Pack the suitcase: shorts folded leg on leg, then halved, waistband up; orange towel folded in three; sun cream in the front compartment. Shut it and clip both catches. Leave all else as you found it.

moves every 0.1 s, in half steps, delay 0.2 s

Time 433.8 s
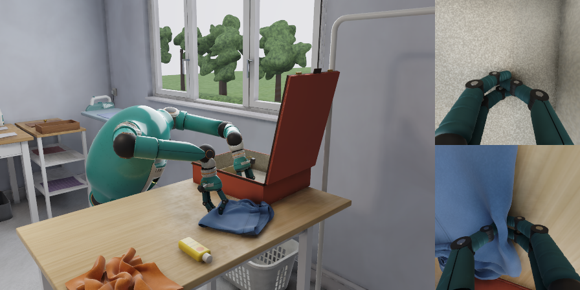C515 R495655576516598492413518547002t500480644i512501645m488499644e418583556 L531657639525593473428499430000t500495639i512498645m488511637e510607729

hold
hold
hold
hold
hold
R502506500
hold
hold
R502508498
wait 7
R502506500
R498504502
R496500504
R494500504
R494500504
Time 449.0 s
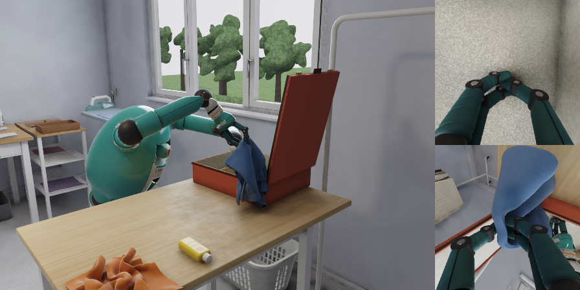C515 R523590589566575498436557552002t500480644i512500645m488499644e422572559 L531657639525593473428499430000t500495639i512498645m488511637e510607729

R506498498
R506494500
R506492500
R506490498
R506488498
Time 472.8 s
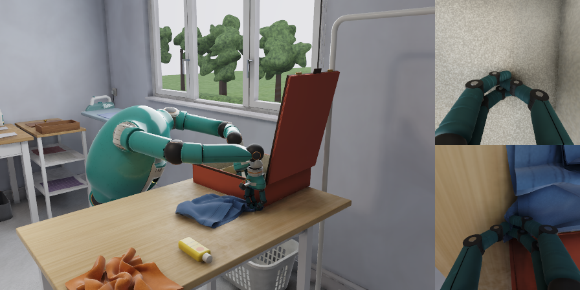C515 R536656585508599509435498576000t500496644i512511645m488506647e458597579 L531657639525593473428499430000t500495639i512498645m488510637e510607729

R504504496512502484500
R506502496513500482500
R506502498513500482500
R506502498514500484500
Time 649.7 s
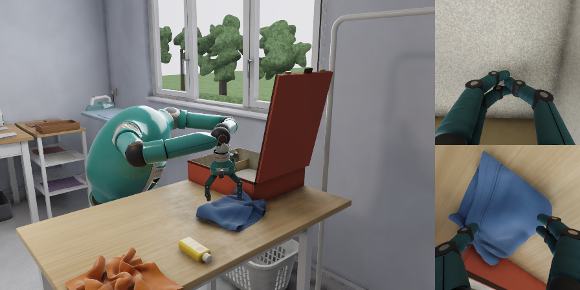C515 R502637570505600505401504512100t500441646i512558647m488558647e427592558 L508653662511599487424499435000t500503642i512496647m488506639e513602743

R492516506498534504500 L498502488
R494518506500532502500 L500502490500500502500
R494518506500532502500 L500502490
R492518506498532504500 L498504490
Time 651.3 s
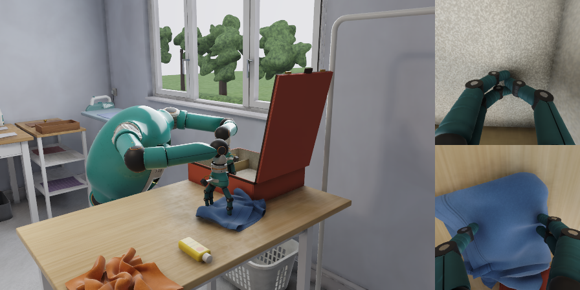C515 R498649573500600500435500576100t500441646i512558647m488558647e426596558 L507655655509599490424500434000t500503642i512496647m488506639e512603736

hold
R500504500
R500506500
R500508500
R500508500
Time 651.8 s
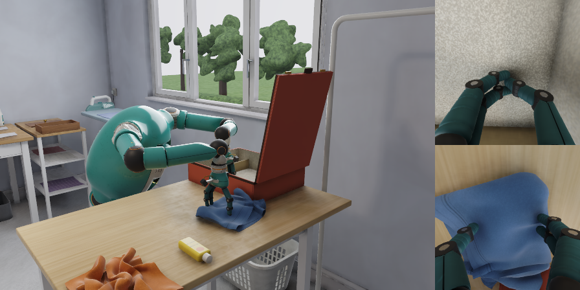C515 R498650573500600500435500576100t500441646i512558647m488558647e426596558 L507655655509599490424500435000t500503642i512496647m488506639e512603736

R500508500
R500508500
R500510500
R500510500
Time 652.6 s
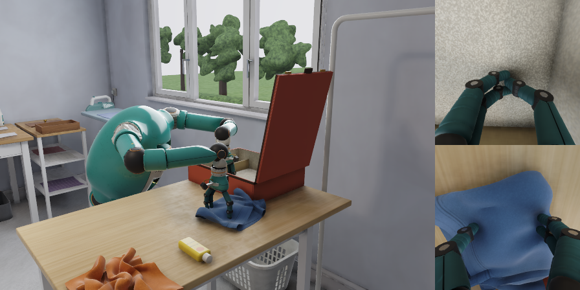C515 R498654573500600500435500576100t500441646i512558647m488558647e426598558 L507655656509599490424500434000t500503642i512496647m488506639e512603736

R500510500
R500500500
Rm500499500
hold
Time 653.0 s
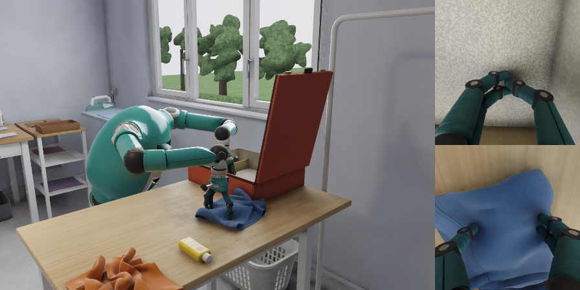C515 R498654573500600501435499576100t500441646i512558646m488559647e426598558 L507655656509599490424500434000t500503642i512496647m488506639e512603736

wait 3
L500502500
L498504498
L498506498
Rm500499500
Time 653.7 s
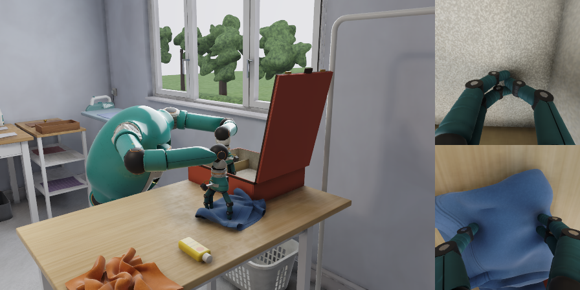C515 R498654573500600500435500576100t500441646i512558646m488558647e426598558 L507655656509599490424500434000t500503642i512496647m488506639e512603736

hold
Ri500499500
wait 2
L500508498
L500514498
L498518500
L498524500
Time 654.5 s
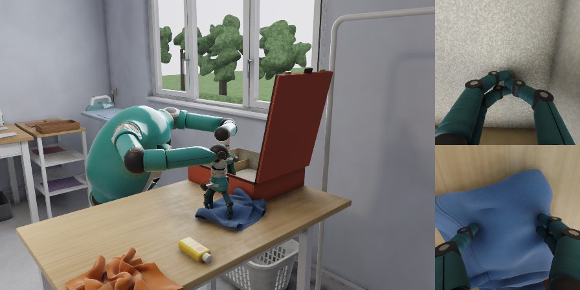C515 R498654573500600500435500576100t500441646i512558646m488558646e426598558 L507656655509599489425500434000t500503642i512497646m488506639e512604735

L498528500t500495498i500508497m500494504
L498530500t500485492i500516493m500502500
Ri500500501 L498532500t500480488i500520490m500506497
L500532502i500518491m500506497
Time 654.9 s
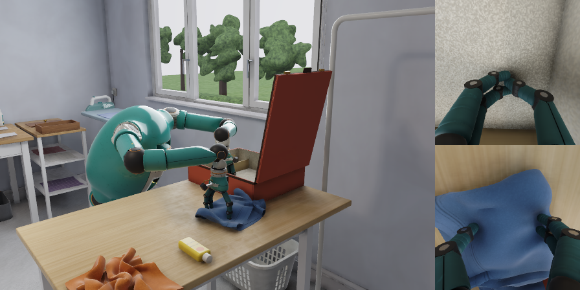C515 R498654573500600500435500576099t500441646i512558646m488558646e426598558 L507656655510599488425500434000t500502641i512497645m488506639e512604736

Lt500482489
L502532504m500506498
Ri500501500
Lt500482490
Lm500507498
Rm500500501 L502534506t500483490m500506498
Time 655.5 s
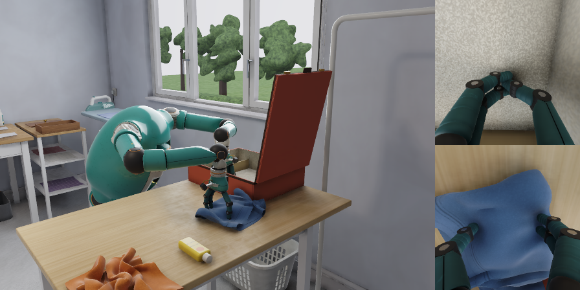C515 R498654573500600500435500576100t500441646i512558647m488558647e426598558 L507656654510599488424499435000t500498640i512500644m488507640e512604735

Lt500482490m500507497
R498504500i500501499 Lm500508497
R486504504
R478504507 L504534506
R476504507m500501499 Lm500508496
R478504507
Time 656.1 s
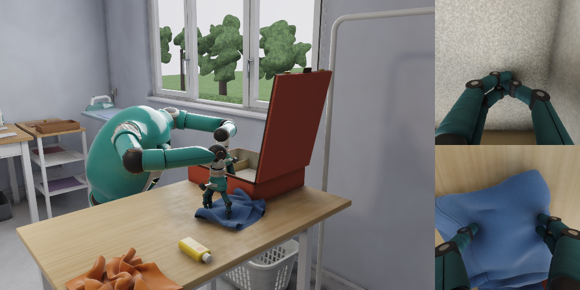C515 R495654574500600500435500576100t500441646i512558646m488557647e423597557 L507656654509599488424499435000t500497640i512500644m488507640e512604735

R478504507
R476504507t500501500
R476502507
R478504507t500502500i500499500
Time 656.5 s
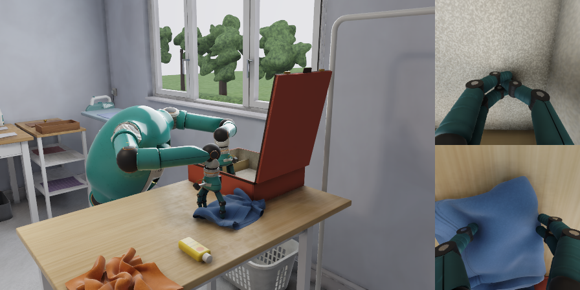C515 R490654576500600500435500576101t500440645i512559646m488558647e418595555 L507656654509599488424499435000t500497640i512500644m488507640e511604735

R478504507
R478504507
R476504507
R476504509
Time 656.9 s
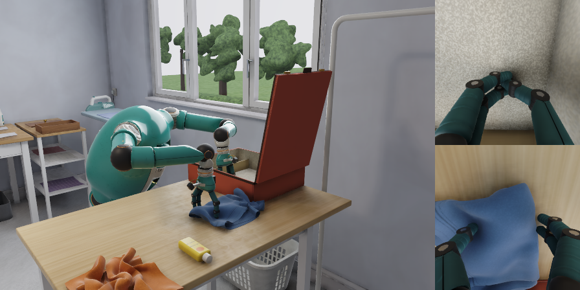C515 R484654578501600500435501576101t500440645i512558646m488558646e413593554 L507656654509599488424499435000t500497640i512500644m488507640e511604735

R478504507
R478504507t500503501
R476504507
R482504507
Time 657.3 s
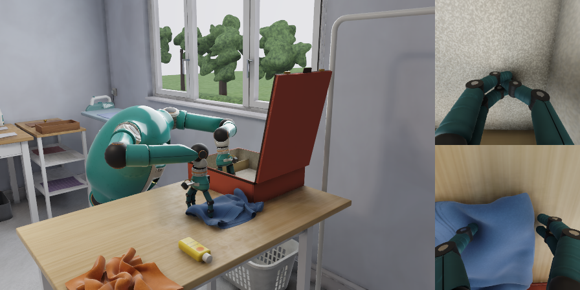C515 R478655579501600500435501576101t500440645i512558646m488558646e409590554 L507656654509599488424499435000t500497640i512500644m488507640e511604735

hold
hold
hold
hold
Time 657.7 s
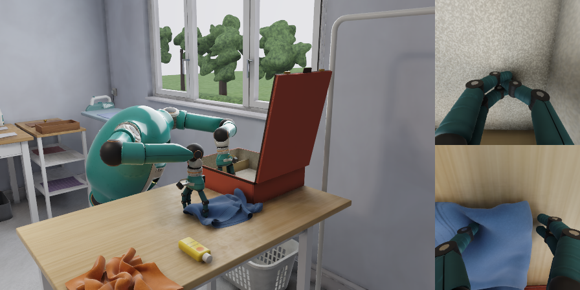C515 R475655580500600500435501576100t500441646i512558646m488558646e407589554 L507656654509599488424499435000t500497640i512500644m488507640e511604735

hold
R508486500t500508500i500494501m500495500
R516470502t500510500
R528454501t500506500i500494500m500494500
R538446503t500499500i500495500m500494500
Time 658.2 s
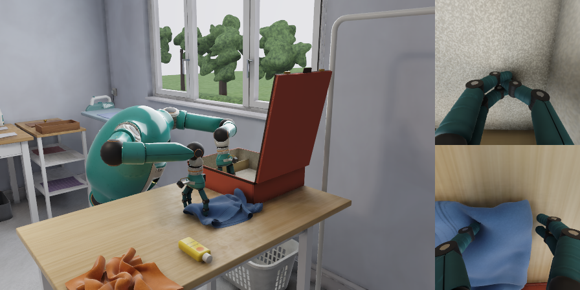C515 R477650581500600500435500576088t500449646i512553647m488554646e408589554 L507656654509599488424499435000t500497640i512500644m488507640e511604735

R544450501t500498500i500495500m500494500
R548462501502498500500t500500499i500497500m500496500
R554472502504494498500t500503500
R560478502506490496500t500502500i500498500m500497500
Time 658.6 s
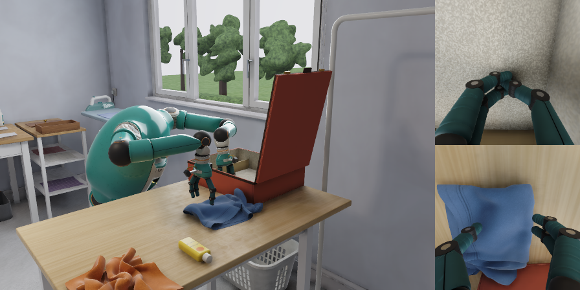C515 R487640581501600501434499575083t500448645i512548647m488548646e416590555 L507656654509599488424499435000t500497640i512500644m488507640e511604735

R568482500506488494500t500508500i500493500m500493500
R572486498506488492500t500502500i500498500m500498500
R576490500506488492500i500502500m500502500
R576492500506488492500
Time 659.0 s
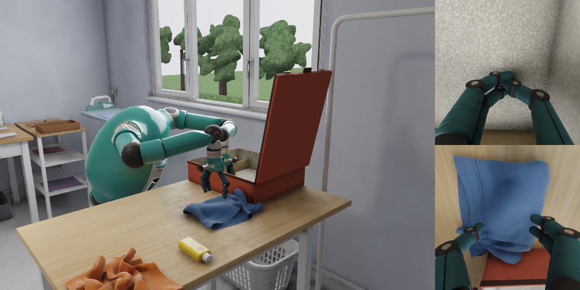C515 R501636582505600507427499569075t500453646i512545647m488544646e427593558 L507656654509599488424499435000t500497640i512500644m488507640e511604735

R572496498506488492500
R568500498508488492500i500501500
R566506496510486490500
R562510496512484488500
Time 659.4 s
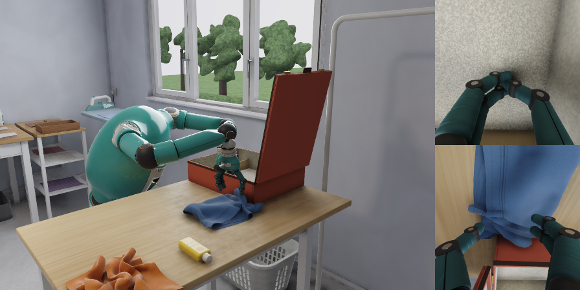C515 R516634582510599513421500561079t500451646i512548647m488547646e438596564 L507656654509599488424499435000t500497640i512500644m488507640e511604735

R556512496514484488500
R546512497512484490500
R536510497508488492500
R524508499506494494500
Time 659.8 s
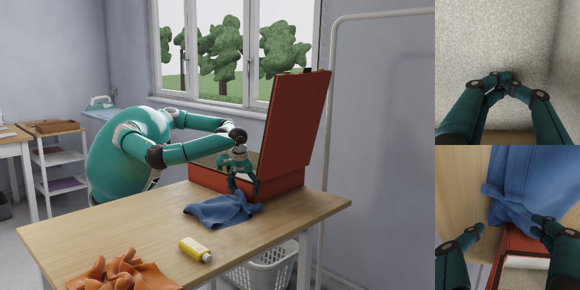C515 R526636581515596523415501552079t500451646i512548647m488547646e446598568 L507656654509599488424499435000t500497640i512500644m488507640e511604735

R514506500
hold
R504504498500500500500
hold
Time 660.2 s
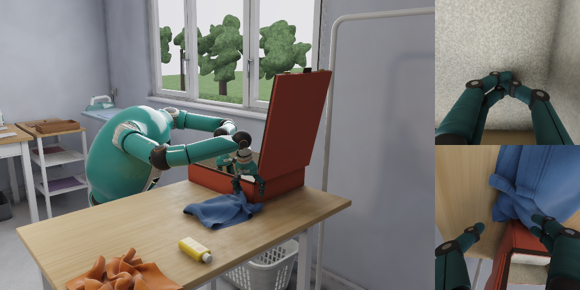C515 R529637581517595526413502550079t500451646i512548647m488547646e447599569 L507656654509599488424499435000t500497640i512500644m488507640e511604735

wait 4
R506504498
hold
hold
hold
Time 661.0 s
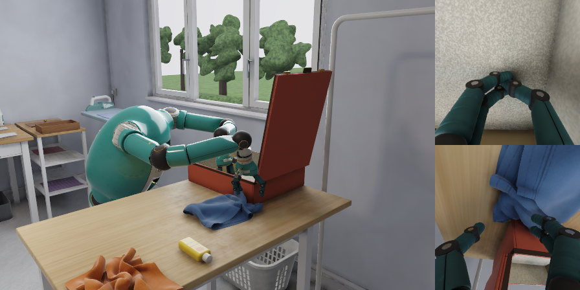C515 R529637581517595526413502550079t500451646i512548647m488547646e448599570 L507656654509599488424499435000t500497640i512500644m488507640e511604735

R510504502500494500500t500505500i500495500m500495500
R520508503500486502500
R528512505502480502500i500495500m500495500
R530516507502476502500t500502500i500496500m500497500
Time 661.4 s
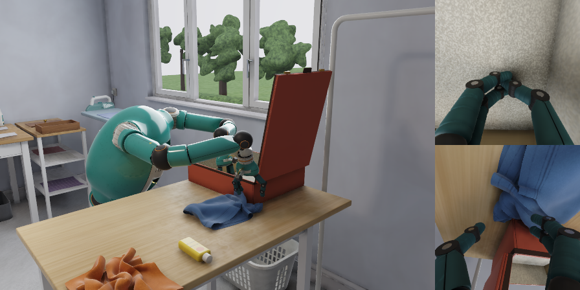C515 R531638582515595527411501545072t500455646i512545647m488544646e450599572 L507656654509599488424499435000t500497640i512500644m488507640e511604735

R528522507502474504500t500502500i500498500m500498500
R526524505502474504500t500510499i500493500m500492500
R522526503500474502500t500503500i500497500m500497500
R516528504500474502500t500499500i500501500m500501500
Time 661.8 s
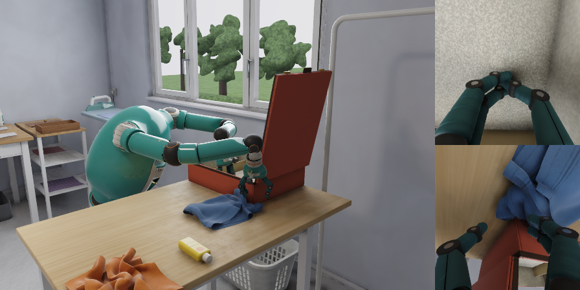C515 R536642583507595531404499527064t500459645i512541647m488540646e461597582 L507656654509599488424499435000t500497640i512500644m488507640e511604735

R510530502500480502500i500503500
R506532500500488502500i500502500
R502534500
R502532502
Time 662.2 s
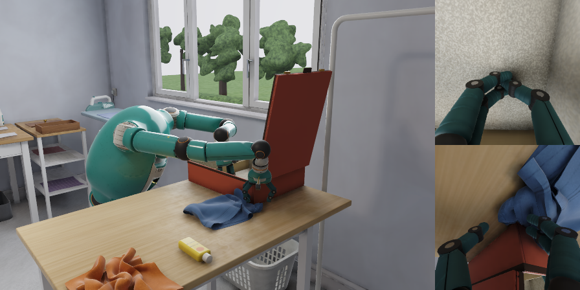C515 R538648584501595533401497512065t500458645i512541647m488541646e468596592 L507656654509599488424499435000t500497640i512500644m488507640e511604735

R502528500500500500500
R502520500
R502512500
hold
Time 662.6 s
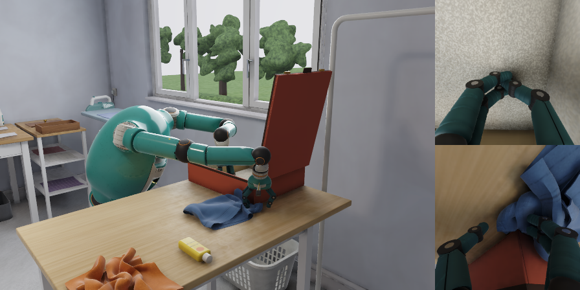C515 R538653584501595532401497512065t500458645i512541647m488541646e467599591 L507656654509599488424499435000t500497640i512500644m488507640e511604735

hold
R502506500
R502508500
R502510498
R502510498i500501500
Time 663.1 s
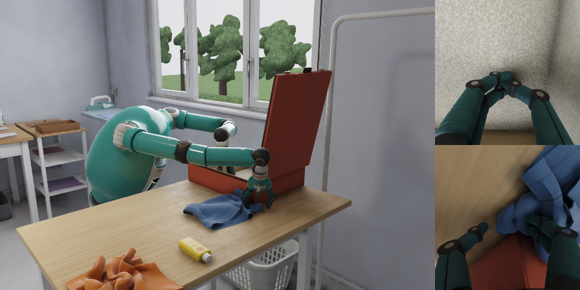C515 R537654585501595532401497512065t500458645i512541647m488541646e467600590 L507656654509599488424499435000t500497640i512500644m488507640e511604735

R502512500
R502510500
R502508500
hold
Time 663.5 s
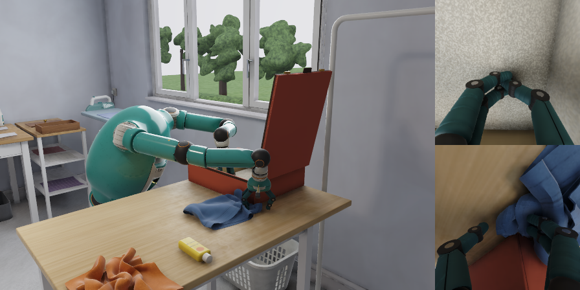C515 R537655585501595532401497512065t500458645i512540646m488541646e466600590 L507656654509599488424499435000t500497640i512500644m488507640e511604735

hold
Rt500504500i500497500m500496500
Rt500505500i500495500m500495500
Rt500505500m500495500
Rt500505500i500495501m500495500
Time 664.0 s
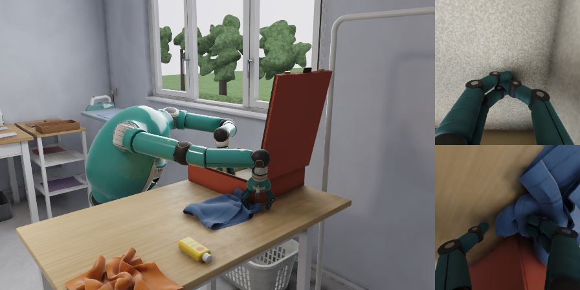C515 R537655585501595532401497512060t500461645i512538646m488538646e466601590 L507656654509599488424499435000t500497640i512500644m488507640e511604735

Rt500505500m500495500
Rt500505500m500495500
Rt500505500i500495500m500495500
Rt500505500m500495500
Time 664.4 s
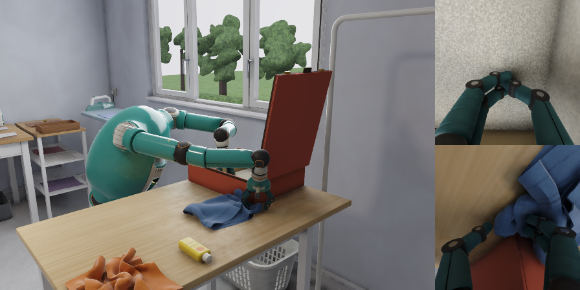C515 R537655585501595532401497512050t500468646i512537647m488532646e466601590 L507656654510599488424499435000t500497640i512500644m488507640e511604735

Rt500505500i500499500m500495500
Rt500505500m500495500
Rt500505500m500495500
Rt500505500i500499500m500495500
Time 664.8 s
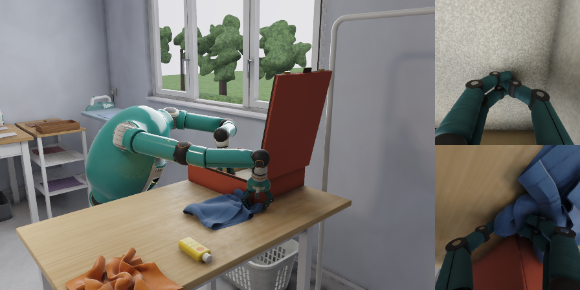C515 R537655585501595532401497512041t500474646i512537646m488527647e466601590 L507656654509599488424499435000t500497640i512500644m488507640e511604735

Rt500505500i500500501m500495500
Rt500505500m500495500
R504510500t500505500m500495500
Rt500505500m500495500
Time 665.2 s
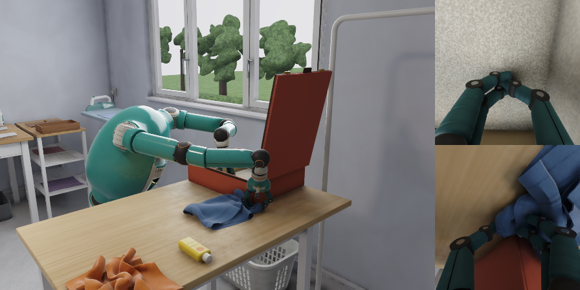C515 R537655585501595532401497512033t500480646i512538647m488522647e466601590 L507656654509599488424499435000t500497640i512500644m488507640e511604735

Rt500505500m500495500
Rt500505500m500494500
Rt500505500m500494500
Rt500505500m500494500
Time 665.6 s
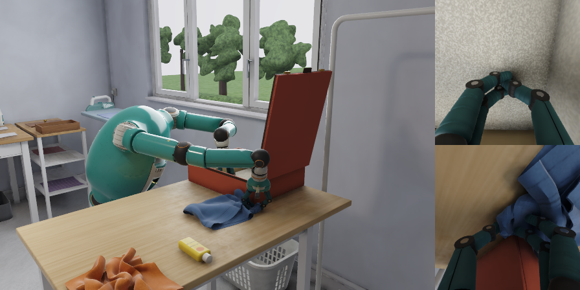C515 R537655585501595532401497512025t500485646i512537647m488517647e466601589 L507656654509599488424499435000t500497640i512500644m488507640e511604735

Rt500505500m500493499
Rt500505500m500492499
Rt500505500m500492499
Rt500506500m500493499
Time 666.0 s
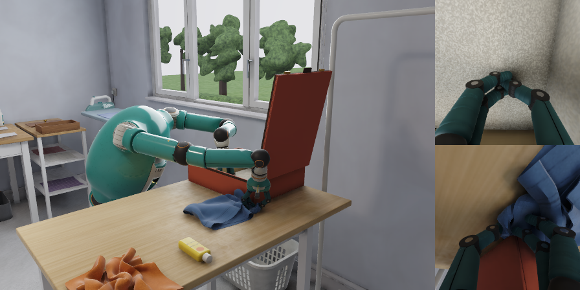C515 R537655585501595532401497512017t500491646i512537647m488513647e466601589 L507656654510599488424499435000t500497640i512500644m488507640e511604735

Rt500506500m500493499
Rt500506499m500492499
R506508498t500504499m500492499
Rt500502499m500496498
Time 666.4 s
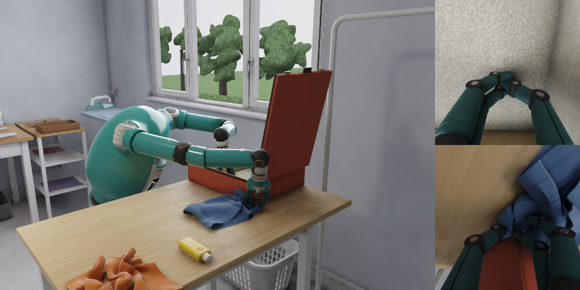C515 R537655585501595532401497512010t500496646i512537647m488508648e466601589 L507656654510599488424499435000t500497640i512500644m488507640e511604735

R506510500t500513494i500491499m500488495
Rt500522487i500482497m500481490
Rt500528481i500475494m500475486
Rt500526482m500474486
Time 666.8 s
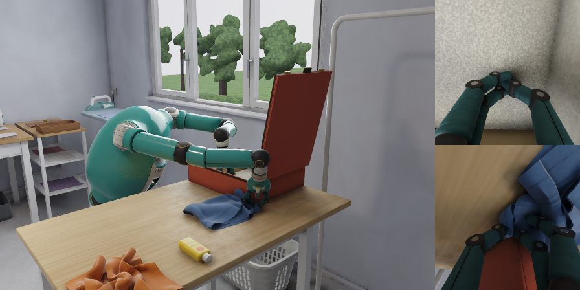C515 R537655585501595532401497512004t500500645i512533646m488508648e466601590 L507656654510599488424499435000t500497640i512500644m488507640e511604735

Rt500522484m500473486
R504510496i500491498
hold
L504536508
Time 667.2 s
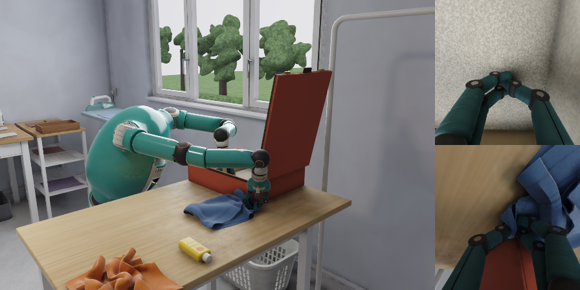C515 R537655585501595533401497512000t500504642i512520643m488508647e466601590 L507656654510599488424499435000t500497640i512500644m488507640e511604735

R506510498
hold
hold
hold
hold
hold
hold
R506508498
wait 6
R504510496
hold
R506508498
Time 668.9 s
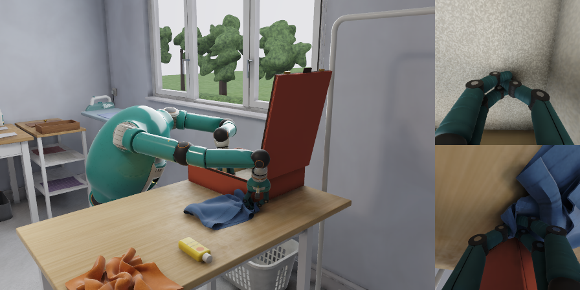C515 R537655585501595533401497512000t500504642i512520643m488508647e466601590 L507656654510599488424499435000t500497640i512500644m488507640e512604735

hold
R506510498
hold
hold
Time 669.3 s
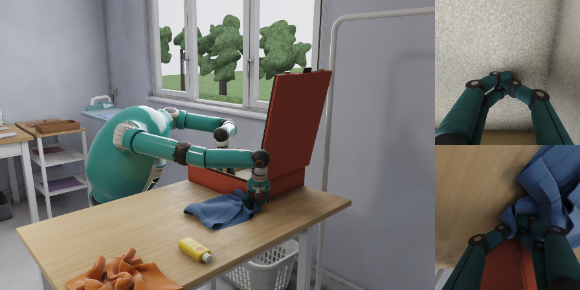C515 R537655585501595533401497512000t500504642i512520643m488508647e466601590 L507656654510599488424499435000t500497640i512500644m488507640e512604735

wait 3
R502508498498506498500
R498506498498512498500
R492502498498520496500t500520486i500492498
R488500500496526496500
R488500502494526496500m500472486
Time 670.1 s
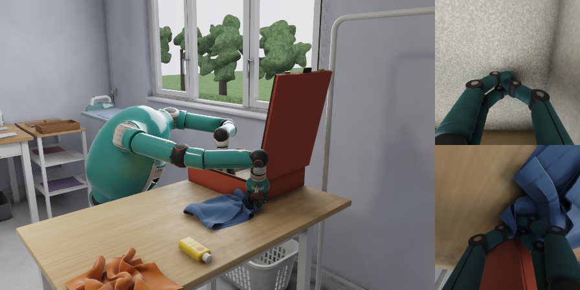C515 R536655585505595531402499521000t500504642i512518643m488508648e460603582 L507656654510599488424499435000t500497640i512500644m488507640e512604735

R488498504494526496500
R488500506492526496500
R490502504490526496500i500493498
R492502506488524496500
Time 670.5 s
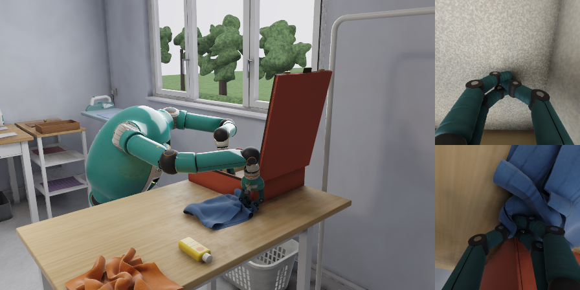C515 R533654586514596523408504540000t500504642i512517643m488507648e451606573 L507656654509599488424499435000t500497640i512500644m488507640e512604735

R492502506486522496500m500472485
R492504508484522496500
R492504506484522496500
R494504506484522496500
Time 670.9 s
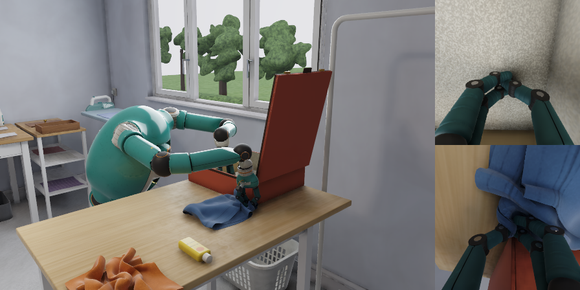C515 R531653586519597511416510553000t500505642i512517643m488508649e446605570 L507656654509599488424499435000t500497640i512500644m488507640e512604735

R494504506482520499500
R494504506480516501500
R494504508478514503500
R496506506478512505500
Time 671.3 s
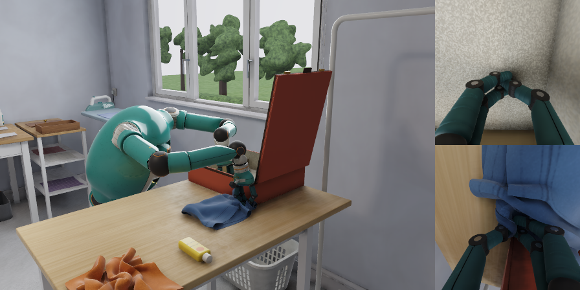C515 R529653588522597495425520563000t500505642i512517643m488508649e446604569 L507656654510599488424499435000t500497640i512500644m488507640e512604735

R498506506480508505500
R500504504484506502500
R498504502488504502500
R500504500494502502500
